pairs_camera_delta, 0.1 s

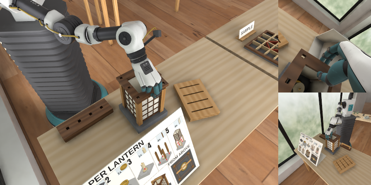R 47 -10 753, 3 58 81, 57 66 -49, 24, tips 15 25 124, 23 64 125, 6 65 125, -10 43 56, -22 42 51. Base. Camera 833, -3 -61 -79

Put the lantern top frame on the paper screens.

position x=+0 y=+3 z=+4 rotation rx=+0.1 ry=-0.1 rz=+0.1 grip=-15 thumb thumb_x=+3 thumb_y=+27 thumb_z=-9 index index_x=-2 index_y=-13 index_z=-4 middle middle_x=+0 middle_y=-11 middle_z=-4 ring ring_x=+0 ring_y=-1 ring_z=+0 little little_x=+0 little_y=+0 little_z=+0
